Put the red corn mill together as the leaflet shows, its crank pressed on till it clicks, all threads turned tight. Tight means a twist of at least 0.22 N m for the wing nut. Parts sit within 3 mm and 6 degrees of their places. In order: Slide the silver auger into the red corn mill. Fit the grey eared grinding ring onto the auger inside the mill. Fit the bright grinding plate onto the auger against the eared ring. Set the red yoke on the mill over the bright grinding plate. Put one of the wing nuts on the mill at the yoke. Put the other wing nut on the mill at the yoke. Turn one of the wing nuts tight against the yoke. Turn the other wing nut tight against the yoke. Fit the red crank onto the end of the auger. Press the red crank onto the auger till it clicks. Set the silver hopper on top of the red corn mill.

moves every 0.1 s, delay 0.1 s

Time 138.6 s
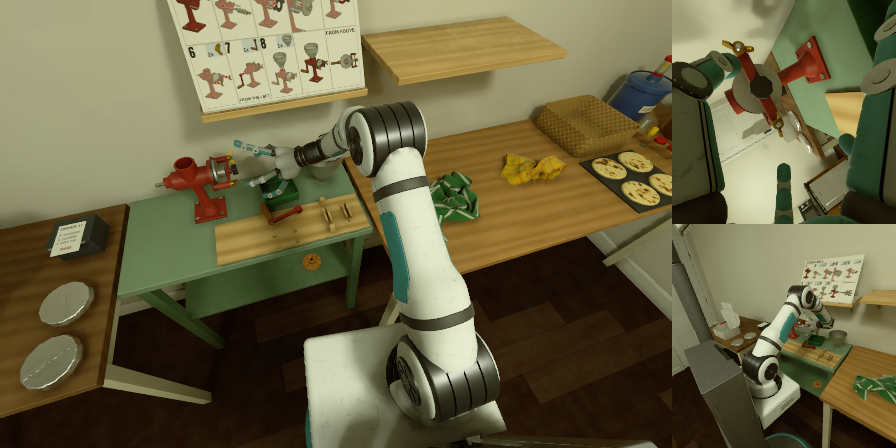C554 R440660414409541499514528405127t500428647i611464631m542557647r458558647l389464631e522570339 E491554

R510503492513488497500t500506500m494491500r506492500
R510504492513488497500t500507500m493491500r506491500
R510505492513488497500t500507500m493491500r506491500
R510504492513488497500t500508500m493491500r507491500
R509503492513487498500t500508500m493490500r507491500
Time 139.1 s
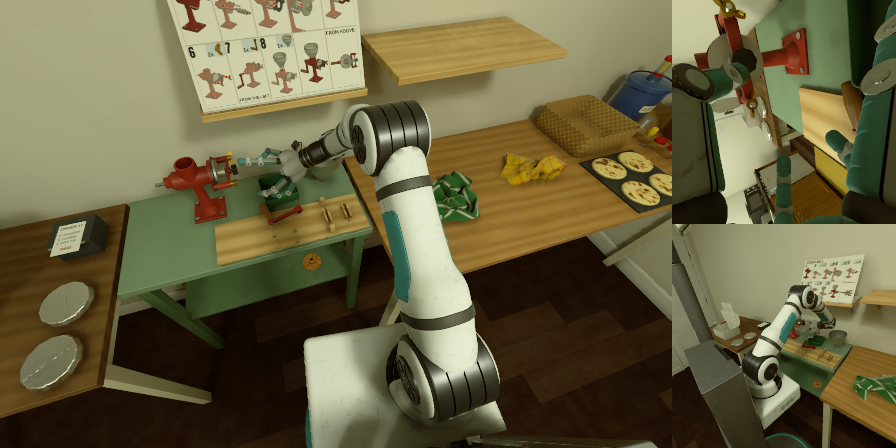C554 R445663410413548490536550421100t500437647i611464631m532544647r466546647l389464631e523569339 E491554

R509504492513487498500t500508500m493490500r507491500
R509504493514488498500t500508500m493490500r507490500
R508503494514488498500t500509500m493490500r507490500
R508503494513487498500t500510500m493490500r507490500
R508503495513487498500t500511500m493490500r507490500
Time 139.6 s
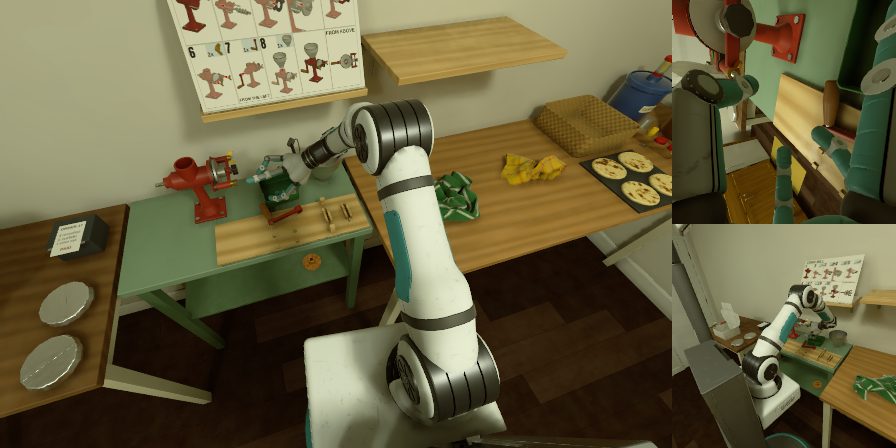C554 R449666407418555483555565448069t500450647i611464631m522530647r476532647l389464631e524569339 E491554

R508503495513487497500t500511499m493490499r507490499
R507503495513487497500t500512499m496495499r504495499
R506502495513487498500t500512500m497496500r504495500
R507502496513487498500t500511500r503496500
R507502496513487498500t500508500m500499500r501498500
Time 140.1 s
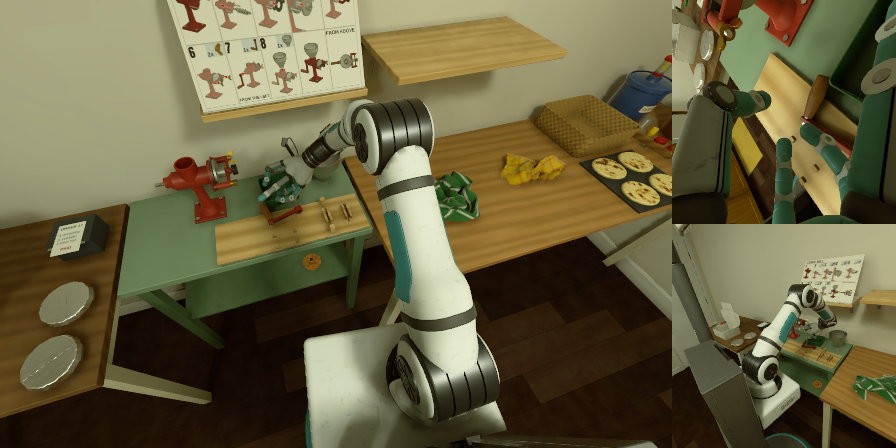C554 R453668404426563479567572481040t500468647i611464631m515521647r484522647l389464631e524568339 E491554

R506503496512487498500t500508496i500500499m494492496r506492496l500500499
R506503495512487498500t500501500i502499498m499499500r501499500l499500498
R506502496512487498500t500502501i502499498
R506501496512487498500t500506498i502499498m497496498r503496498l498499498
R506501497512486498500t500518491i498501502m491487492r510487492l501500500
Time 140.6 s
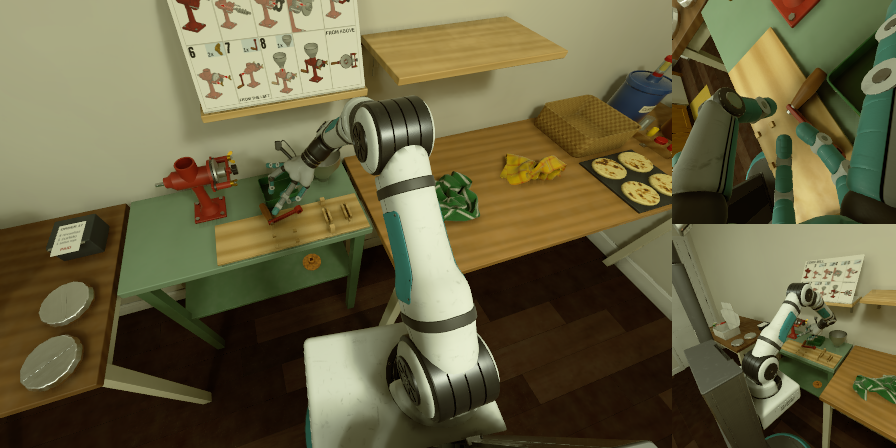C554 R456670402434571477570570515030t500475646i611464631m513518646r487518646l391465633e523567337 E491554

R506501497512486497500t500500501i501500498m501502501r499501501l496499496
R505502496512486497500r496505503l496499496
R505502496512486498500l492498493
R505502496512486498500
R505501496511486497500
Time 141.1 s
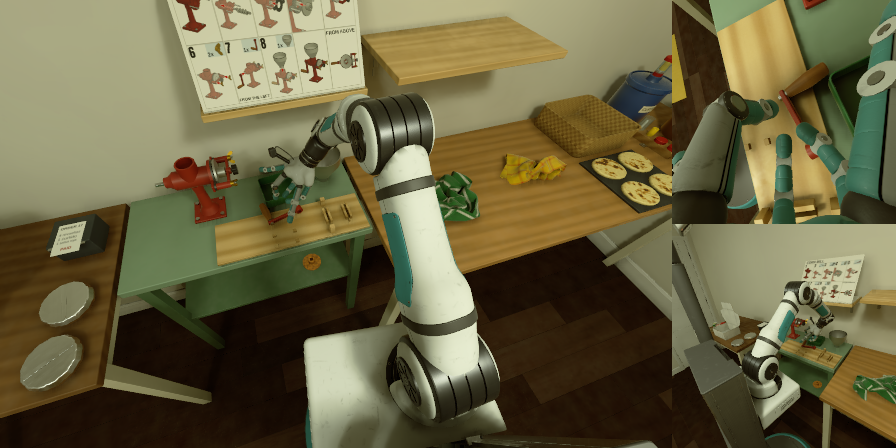C554 R459672401443579478564559549029t500477647i609465633m513518647r487518646l390465632e522565335 E491554

R505501497511486497500l498499498
R505501497511486498500i504499496
R505501497510485497500
R505501497510485497500
R504501497510485497500
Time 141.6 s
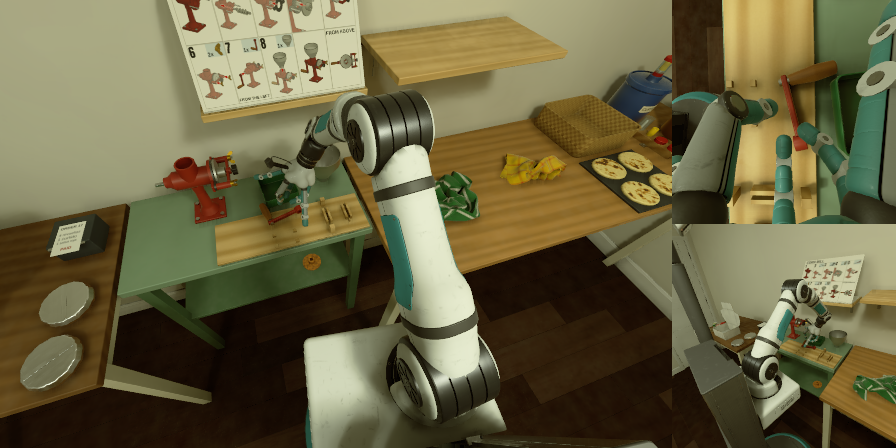C554 R462674400453586480549544576030t500477647i609465633m513519647r486519647l386463629e521562333 E491554

R505501496510485497500
R505502497510485497500
R505502497510485497500
R504502497510485497500
R504501497509484497500
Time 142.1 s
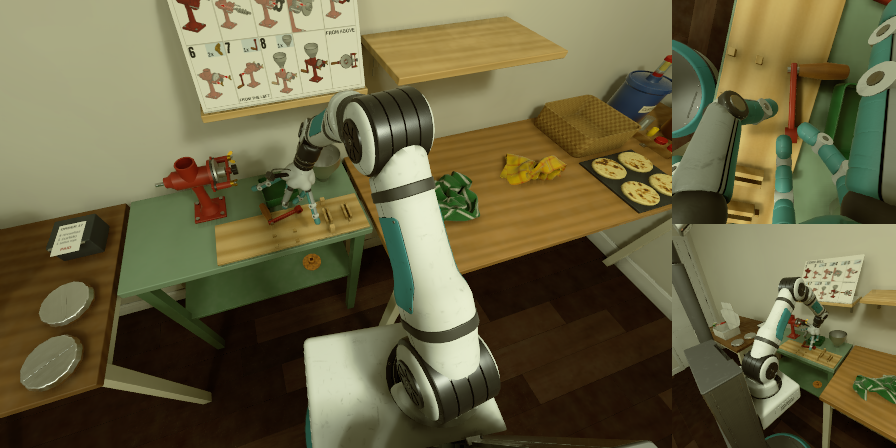C554 R464676399463592486526525593030t500477647i609465633m513519647r486519647l387463629e519560330 E491554

R505502498509484497500
R505503498509485497500
R505503498509485496500
R505502498509484496500
R505502499509484497500
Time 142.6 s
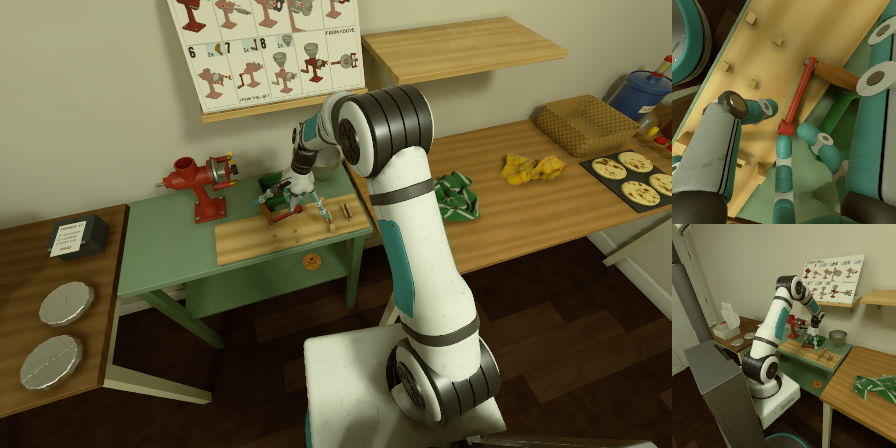C554 R466678398473596492497507600030t500477647i609465633m513519647r486519647l387463629e518558328 E491554

R506503499508484496500
R506504499508484496500
R505505500508485496500
R505506501507487496500
R505506503507488497500
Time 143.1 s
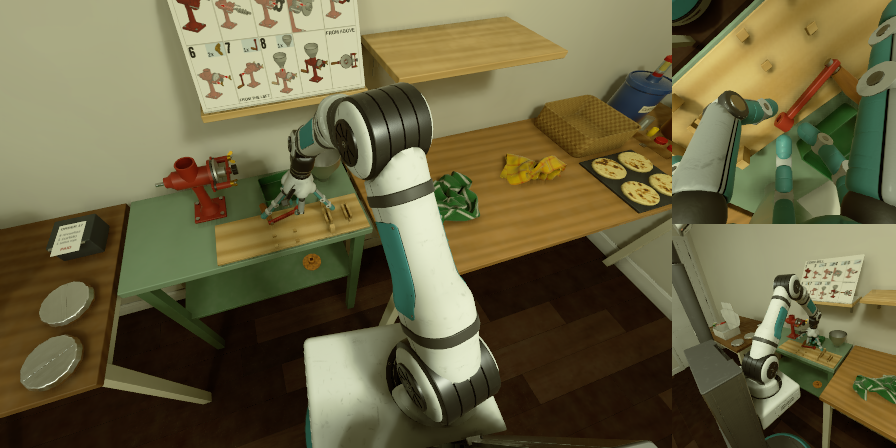C554 R469680399481598500468493594030t500477647i609465633m513519647r486519647l387463629e517557326 E491554

R506506504506490497500
R506506505505492498500
R505507505505494498500
R504505504504497499500
hold
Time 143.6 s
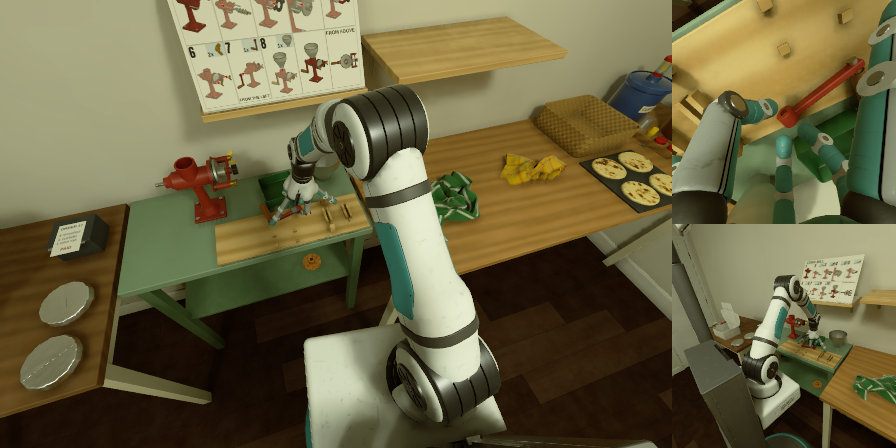C554 R471685402485599508452486587030t500477647i609465633m513519647r486519647l387463629e516557326 E491554

R502499500500500500500
R501499499
R501499499
hold
R501499501500499500500
R498499507500498500500
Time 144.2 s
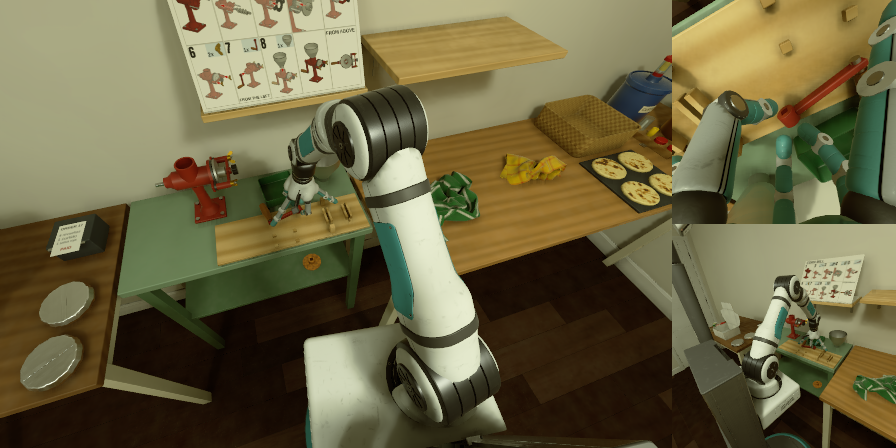C554 R472685402485599508452486587030t500477647i609465633m513519647r486519647l387463629e516558326 E491554

R496499512501497500500
R495499514501497500500
R496500512500497500500
R498499506
hold
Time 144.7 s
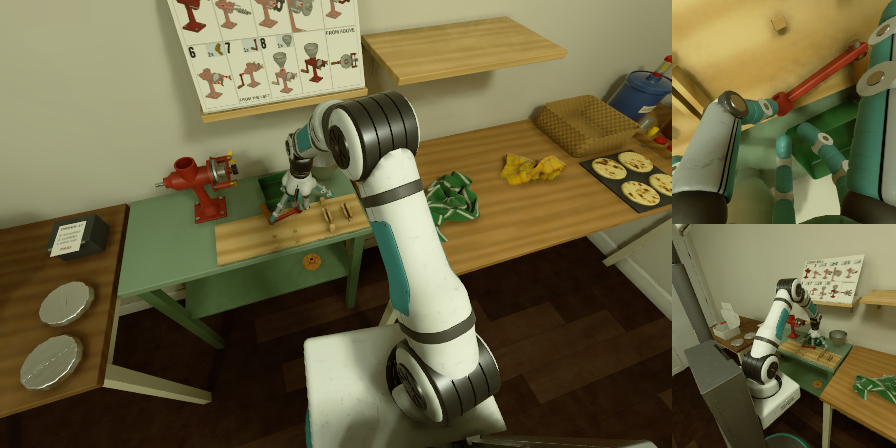C554 R469685408485599508448485584030t500477647i609465633m513519647r486519647l387463629e515562330 E491554

hold
hold
R500507500
R499515500
R499517500
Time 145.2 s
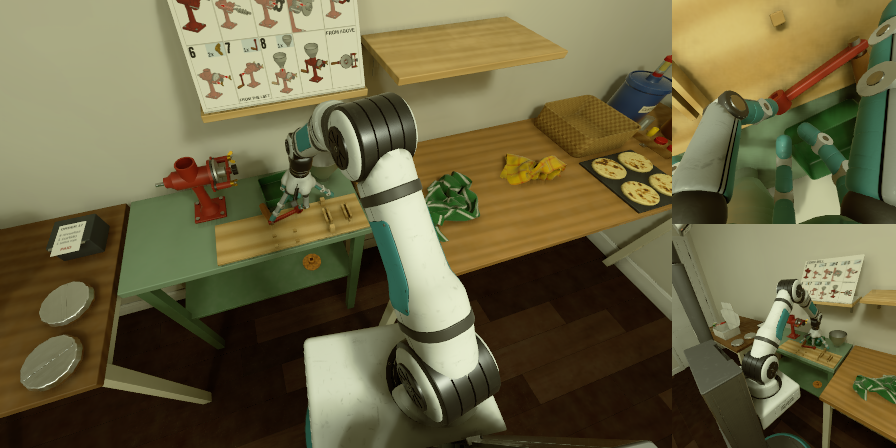C554 R469686409485599508447485584030t500477647i609465633m513519647r486519647l387463629e514563331 E491554

R500516499501500501500
R500513499
R501509499
R500503500
Rl499500499
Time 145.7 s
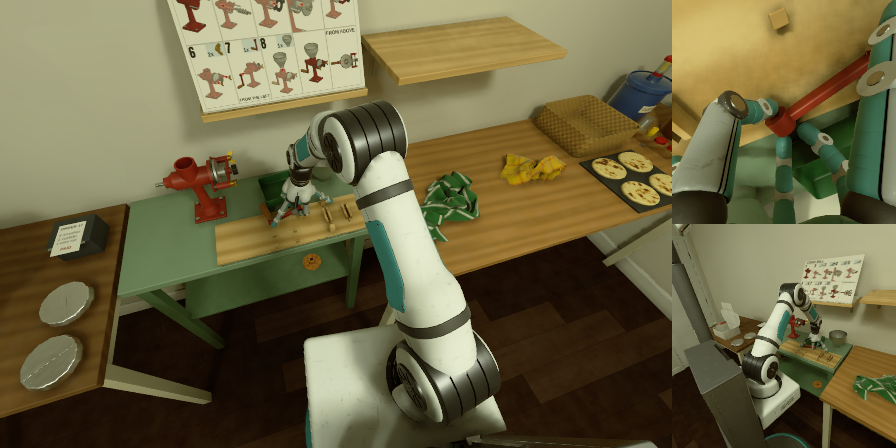C554 R468695409484598508447484584031t500476647i609465633m513519647r486519647l386463628e513567333 E491554

R501500499l499500499
Rl499500499
Rt500502500i504498496m499498500r501499500l502501502
Rt500505500m497495500r503496500
Rt500505500
Rt500506500m497495500r503496500
R500499499t500506500m496495500r503496500
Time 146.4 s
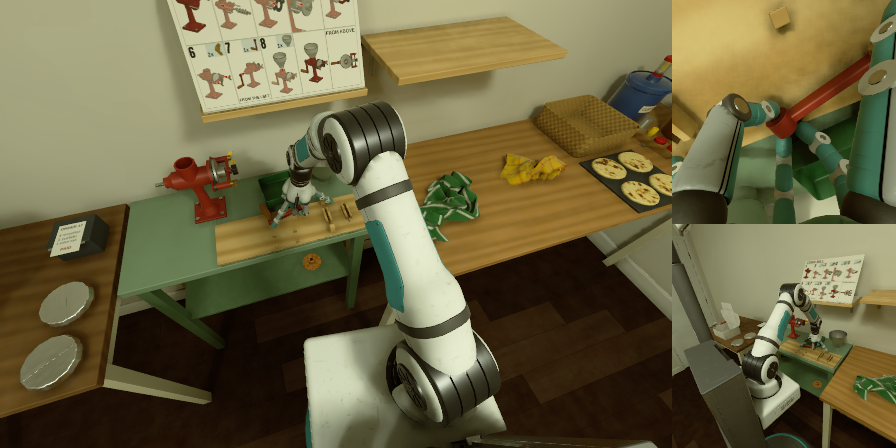C554 R468695409484598508448484584024t500480647i609464632m511516647r488516647l386463628e512567334 E491554

Rt500506500m496495500r503496500
Rt500502499m498497499r501498499
Rt500514492i501500499m493489492r507490493l502501502
Rt500525482i499501501m487480483r513481485l505502505
Rt500532475i496502504m483475477r517476479l508503507
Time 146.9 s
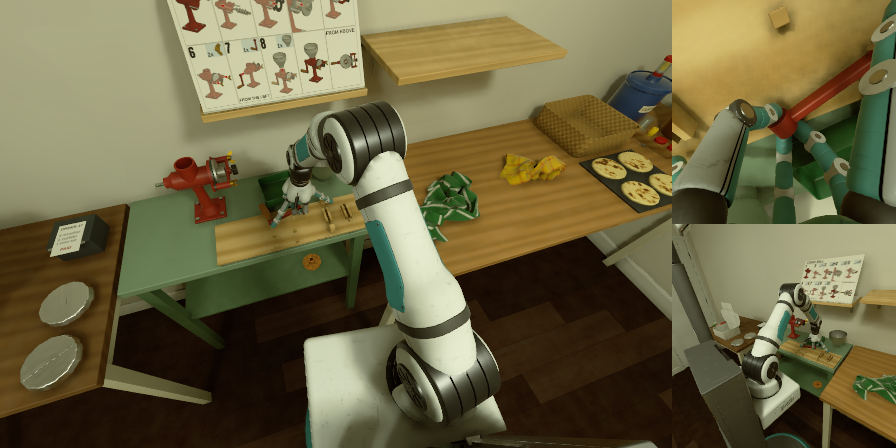C554 R468695409484598508447485584016t500484647i610464632m509513648r490514647l386463629e512567333 E491554

Rt500530476i494502504m485476479r515477481
Ri495502504m486475480
R500498499t500528479i495501504l506502505
R500492499i493502504l506502505
R501485498i495501503m487474479r514476481
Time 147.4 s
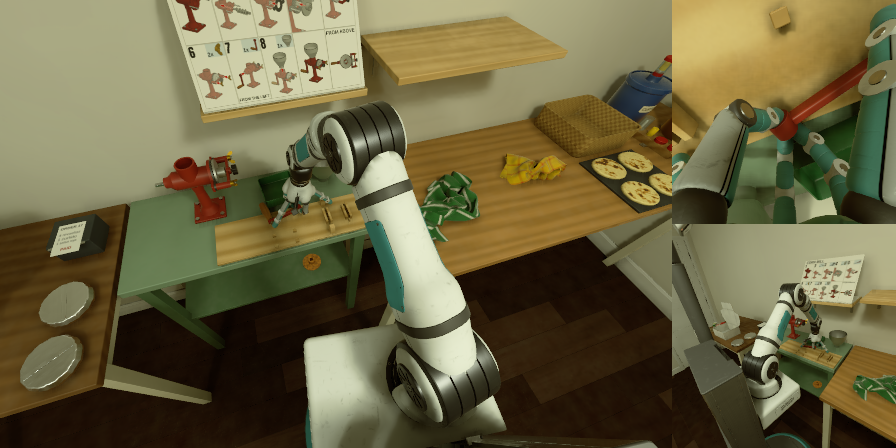C554 R468695409485598508447485584012t500487645i603467638m506513646r492513645l390465632e512567333 E491554

R504475499500500500500i499500501l506502505
R509470500501500498500t500523484i503499498m489477483r511480485l506502505
R520471504503500492500t500521486m491479485r508481487l506502504
R531476507504499487500t500524484m489477483r510479486l506502504
R536480508504500485500t500526480m487475480r511477483l505501503
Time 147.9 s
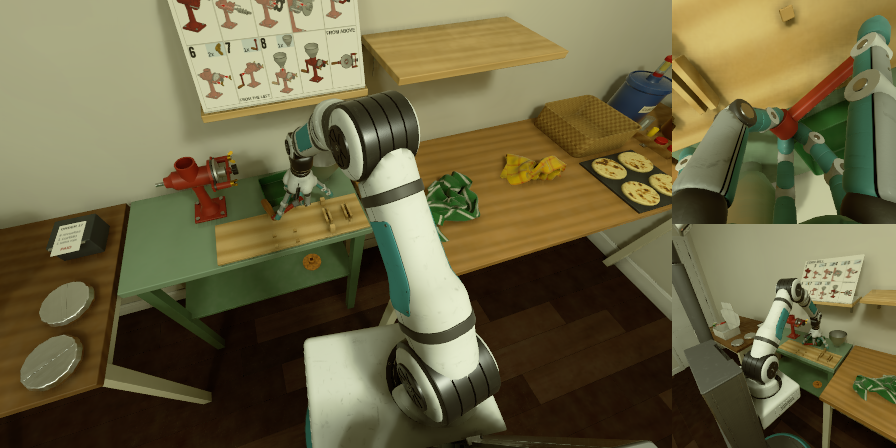C554 R473683409490599511446486583012t500487645i597468642m507512646r493513645l398467638e515560329 E491554

R537482508505500483500t500528479m487474479r512476482l506502504
R537483508506500483500
R536482509506500483500r511476482
R536482509506500483500m487473479
R536483508507500483500
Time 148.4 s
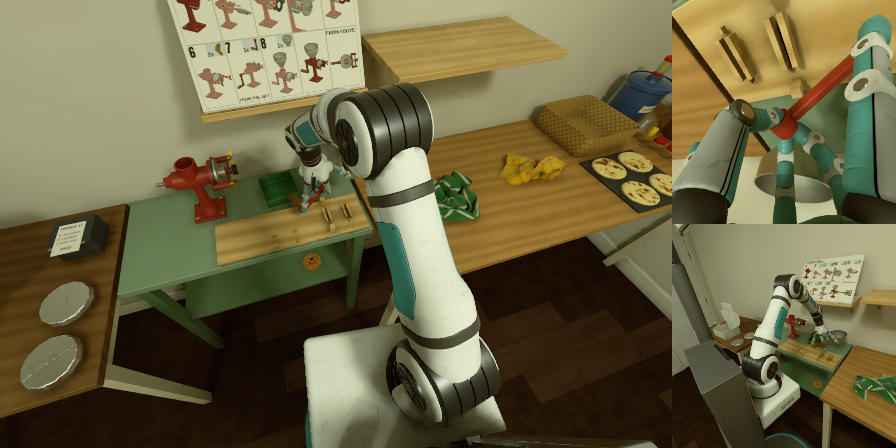C554 R493673415520596520443495582011t500487645i597468642m507512646r493512645l406470643e517556325 E491554

R537483508507500483500
R537482508506500483500
R538482508506499483500
R539481508507499483500
R540481509507500482500m488473478r510475482l499500499
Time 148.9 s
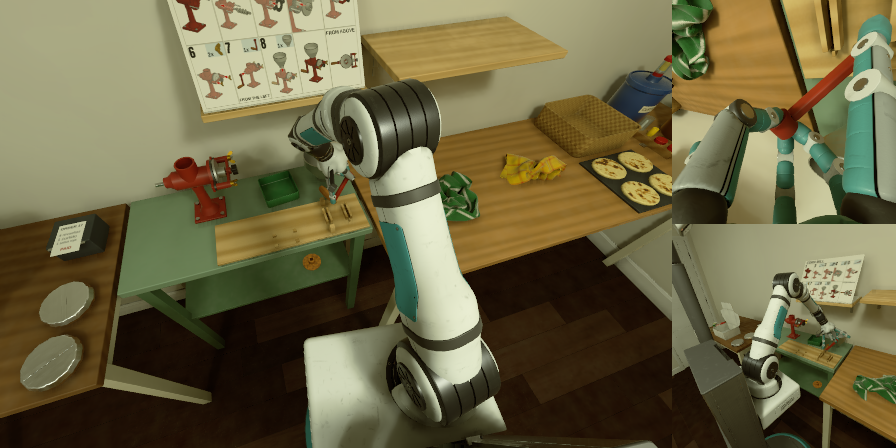C554 R513664420549582531442503581011t500487645i597468642m507512646r493512645l406470644e519555324 E491554

R540481509506500482500
R541480509506500483500
R543479509506500483500l502500501
R544479509506500483500
R543480509506500483500
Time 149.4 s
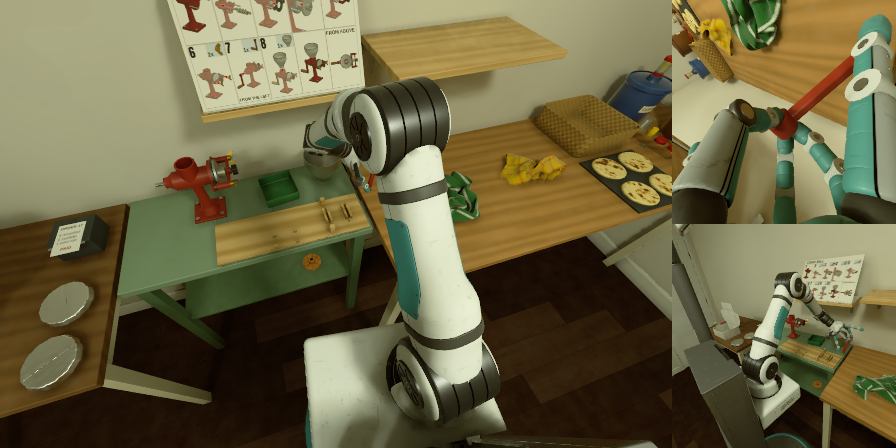C554 R536652426571557540444513582011t500487645i597468642m507512646r493512645l406470643e522555325 E491554

R542481509506500484500
R540482508506500485500
R535484507506500486500m489472478r509475482
R530486506505500488500
R524488504504499490500
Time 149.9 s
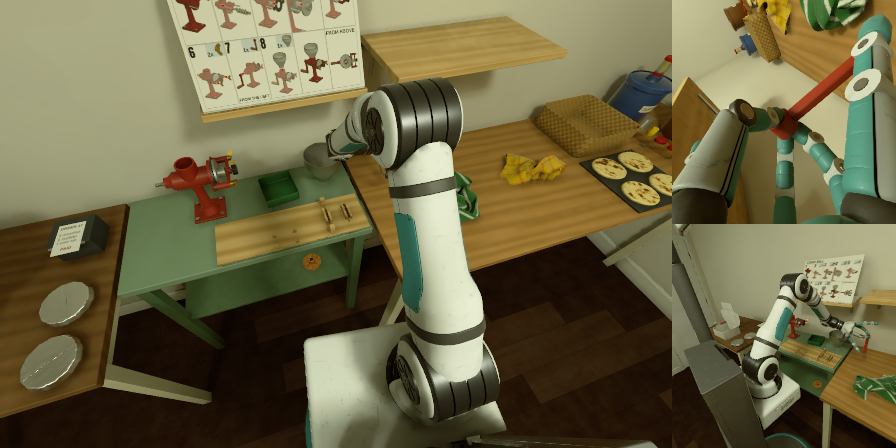C554 R558642431584530545449519584011t500487645i597468642m507512646r493512645l408470644e527556329 E491554

R519490502503499492500
R511494501
hold
hold
Rr508475482
